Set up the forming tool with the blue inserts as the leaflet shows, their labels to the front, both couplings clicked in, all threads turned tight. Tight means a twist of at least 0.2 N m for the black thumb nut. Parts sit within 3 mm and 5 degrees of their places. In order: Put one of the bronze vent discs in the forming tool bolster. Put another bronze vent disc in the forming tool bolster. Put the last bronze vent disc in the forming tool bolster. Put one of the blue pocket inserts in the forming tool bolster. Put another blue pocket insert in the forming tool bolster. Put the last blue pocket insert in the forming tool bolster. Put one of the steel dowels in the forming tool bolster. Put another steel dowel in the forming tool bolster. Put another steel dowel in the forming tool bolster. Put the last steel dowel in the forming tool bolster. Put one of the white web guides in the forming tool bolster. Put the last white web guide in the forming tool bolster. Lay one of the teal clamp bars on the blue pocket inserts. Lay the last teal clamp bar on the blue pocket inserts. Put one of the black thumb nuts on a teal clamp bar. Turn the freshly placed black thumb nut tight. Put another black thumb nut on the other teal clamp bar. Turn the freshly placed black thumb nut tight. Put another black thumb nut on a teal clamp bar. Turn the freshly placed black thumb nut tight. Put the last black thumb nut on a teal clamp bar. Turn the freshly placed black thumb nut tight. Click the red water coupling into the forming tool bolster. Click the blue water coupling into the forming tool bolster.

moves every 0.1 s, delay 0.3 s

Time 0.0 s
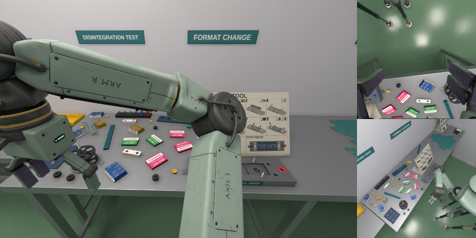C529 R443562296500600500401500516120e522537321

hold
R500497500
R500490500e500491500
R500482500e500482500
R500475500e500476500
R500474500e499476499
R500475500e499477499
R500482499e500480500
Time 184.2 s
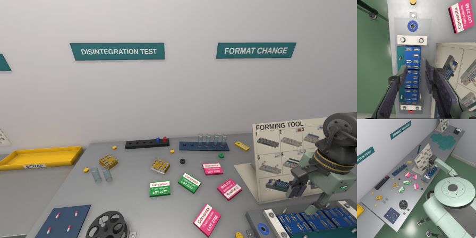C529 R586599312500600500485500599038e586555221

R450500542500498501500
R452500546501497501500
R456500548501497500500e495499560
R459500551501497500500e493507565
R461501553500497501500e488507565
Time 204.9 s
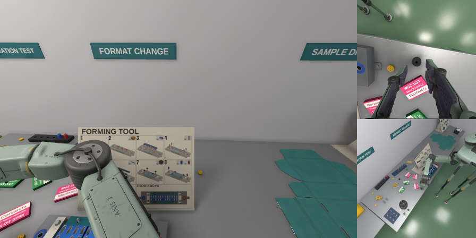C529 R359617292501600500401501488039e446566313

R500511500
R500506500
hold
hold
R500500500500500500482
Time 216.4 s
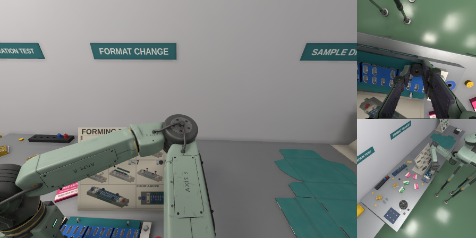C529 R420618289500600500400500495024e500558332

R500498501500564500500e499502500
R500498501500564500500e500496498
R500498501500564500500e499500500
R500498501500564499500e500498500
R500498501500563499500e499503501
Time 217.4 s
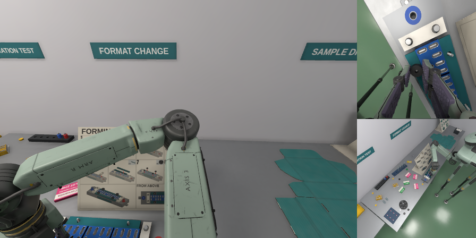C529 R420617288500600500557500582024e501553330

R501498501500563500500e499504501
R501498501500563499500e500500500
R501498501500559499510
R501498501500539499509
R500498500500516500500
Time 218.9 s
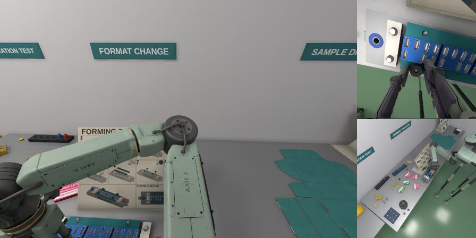C529 R420617289500600499598500517033e500559332

R500500499500437500500e495519503
R500500500500437500500e499505501
R500501500500437500500
R500500500500438500500
R500500500500436500500e499498499
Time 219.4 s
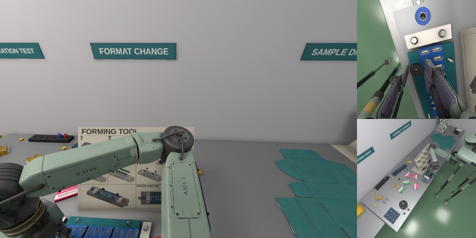C529 R420617289500600500517500598033e498569334

R500500500500437500500
R500500500500436500500e500500500
R500500500500437500500e501498500
R500500501500438500500
R500500500500438500500e499501500
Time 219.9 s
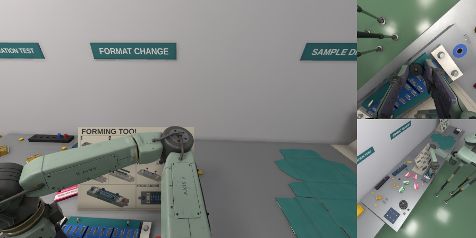C529 R420617289500600500419500559033e497569334

R500500499500436500500e499497499
R500500500500437500500
R500500500500438500500e500500500
R500500500500436500500e501498500
R500499500500436500500
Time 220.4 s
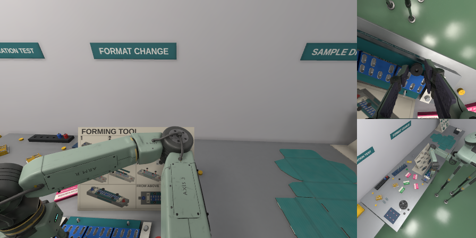C529 R420617289500600500410500455033e497569334

R500500500500441500488
R500501500500461500500
hold
R500500500
R500500500500500500500
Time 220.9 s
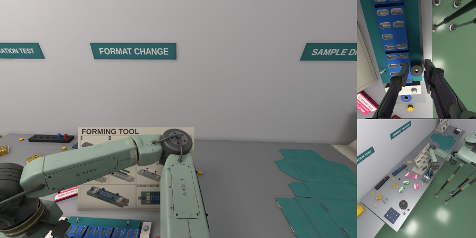C529 R420617289500600500495500400030e497572334

hold
R500500500500500500496
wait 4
R500500500500525500500
R500500500500549500500
R500500500500562500500
R500500500500563500500
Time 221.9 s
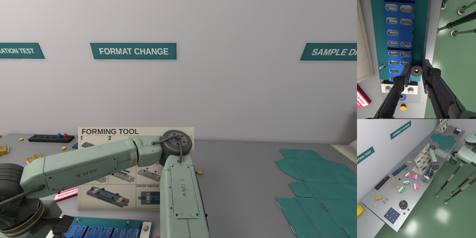C529 R420617289500600500499500400024e496573334

R500500501500563500500
R500500501500563500500
R500499501500564500500
R500499501500563500500
R500499501500563500500
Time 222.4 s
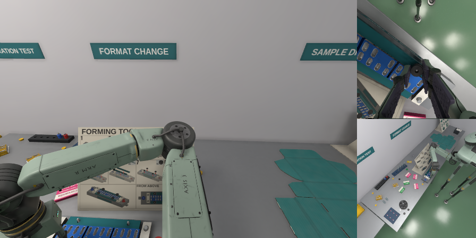C529 R420617289500600500412500453024e498564333

R500499501501563500500e502484495
R500499501501564499500e499491497
R500499501500564499500e500494498
R500499501500563500500e500500500
R500499501500563500500e500500500
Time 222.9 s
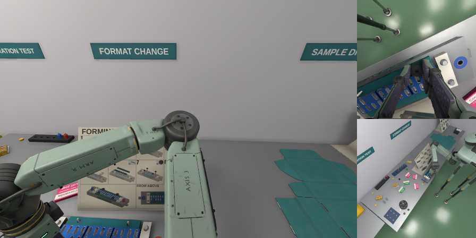C529 R420617289500600500412500548024e501554331

R500499501500563500500e499504501
R501499501500563500500
R501499501500563499500e500501500
R501499501500564499500e500498499
R501499501500563499500e498506502
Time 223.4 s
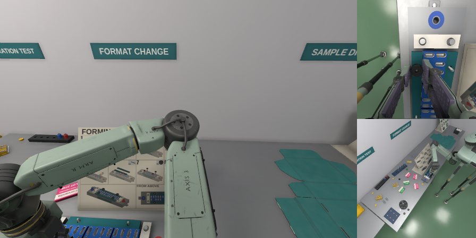C529 R420617289500600500515500599024e501554330

R501499501501562499500e500498500
R501499501500563499500e499503501
R501499501500564499500e500497499
R501499500500563499500
R501499500501559499510e501485495
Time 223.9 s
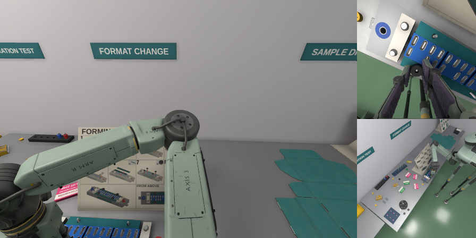C529 R420617289500600500595501531024e501554330

R501499500500538499509
hold
R500500501500503500500
R500500500500496500500
R500500500500476500500e498512504
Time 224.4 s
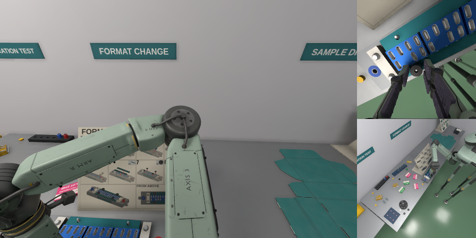C529 R420617289500600500583500445033e501550329

R500500500500455500500
R500500500500442500500
R500500500500440500500
R500500499500440500500e495524507
R499500500500441500500
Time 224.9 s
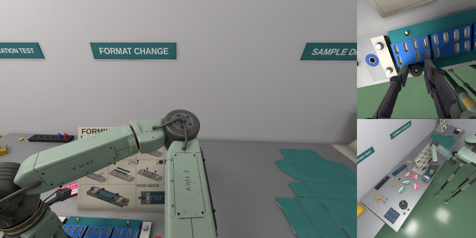C529 R420617289500600500596500472033e501553330

R499500500500440500500
R500501500500441500500
R500500500500439500500
R500500500500440500500
R500500500500441501500e500503500
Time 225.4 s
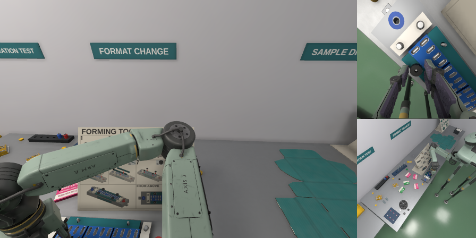C529 R420617289500600500564500577033e498564333

R500500500500441500500
R501500500500441500500e498504500
R500500500500439500500e499497499
R500500500500439500500
R500500500500440500500
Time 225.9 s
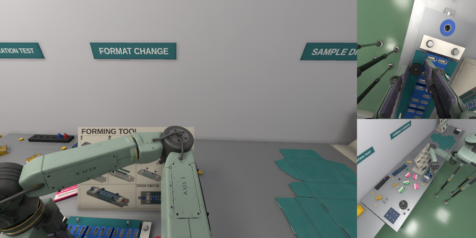C529 R420617289500600500466500594033e497569334

R500501500500440500500e501499500
R500500500500440500500
R500499500500440500500e500500500
R500500500499440500500e501496499
R500500501500440500500
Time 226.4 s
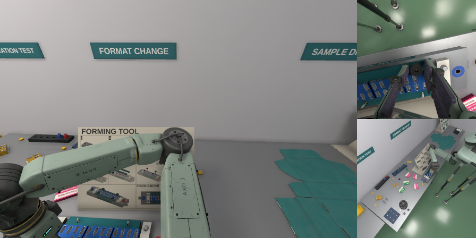C529 R420617289500600500401500516033e497570334

R500500500500444500483
R500501499500463500500
R500500500
hold
hold
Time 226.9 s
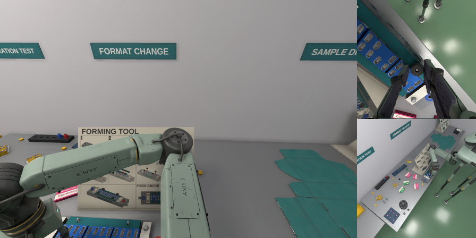C529 R420617289500600500434500425029e497571334

hold
hold
hold
R500499500500524500500
R500499500500549500500
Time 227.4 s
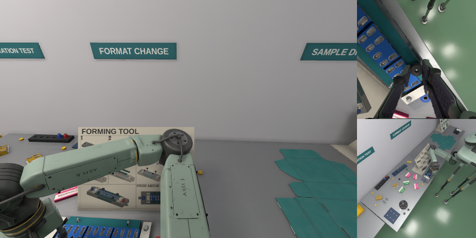C529 R420617289500600500438500422024e497572334

R500499500500562500500
R500499500500561500500
R500499500500562500500
R500499500500563500500
R500499500500564500500
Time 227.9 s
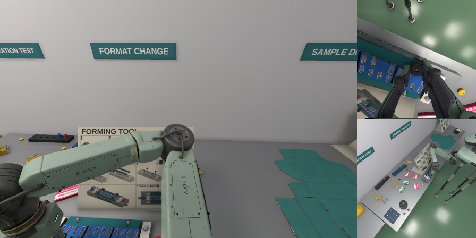C529 R420617289500600500403500475024e498567334

R500499501500563500500
R500499501500562500500
R500499501500564500500e501492497
R500499501500563500500e500497499
R500499501500564500500e498504501
